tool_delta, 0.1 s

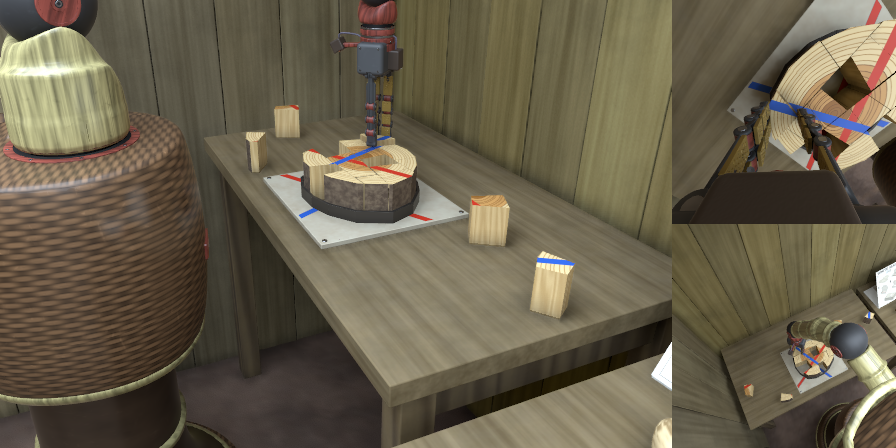R 74 392 1196, 0 100 -1, -38 -1 -93, 39. Base. Camera 497, -1 44 90, 100 1 0

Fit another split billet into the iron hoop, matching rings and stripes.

R500500503500500500496 B500500500
